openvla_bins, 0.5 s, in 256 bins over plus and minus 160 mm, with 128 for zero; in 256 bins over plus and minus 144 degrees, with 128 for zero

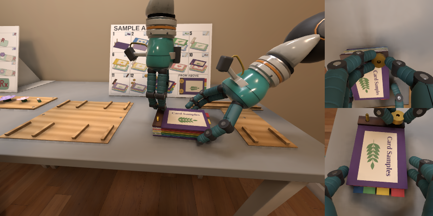R 88 29 275, -68 60 43, 3 -56 83, 100, tips 0 -59 146, 12 57 147, -12 57 147. L -4 -15 294, -1 87 49, 26 -47 84, 14, tips 0 18 145, 12 -12 146, -12 -14 146. Base. Head -3 30. Camera 189, 0 -87 -50

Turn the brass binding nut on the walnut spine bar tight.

128 128 128 128 128 128 202 128 128 128 128 128 128 128 128 128 127 128 129 128 160 146 0 128 128 128 128 128 128 128 128 128 128 128 128 128 128
